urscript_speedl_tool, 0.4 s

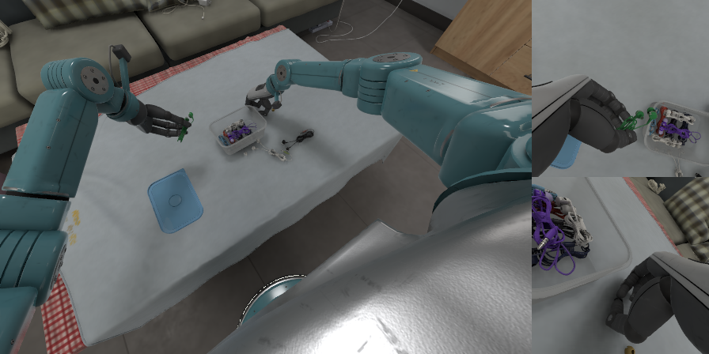R -29 567 550, 0 100 -1, -89 1 46, 0, tips 18 35 107, 19 56 108, 6 43 70. L -222 411 352, 77 60 22, 63 -76 -14, 12, tips 15 -31 124, 22 -59 125, 5 -56 125. Camera 565, 0 90 44, 100 0 0

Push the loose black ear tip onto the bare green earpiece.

speedl(in_tool([0.001, -0.001, -0.028, 0.00, 0.00, 0.00]), a=5) # right
rq_move(255) # right
set_thumb([0.000, 0.000, 0.000]) # right
set_index([0.000, 0.000, 0.000]) # right
set_middle([0.000, 0.000, 0.000]) # right
speedl(in_tool([0.000, 0.000, 0.000, 0.00, 0.00, 0.00]), a=5) # left
rq_move(255) # left
set_thumb([0.000, 0.000, 0.000]) # left
set_index([0.000, 0.000, 0.000]) # left
set_middle([0.000, 0.000, 0.000]) # left
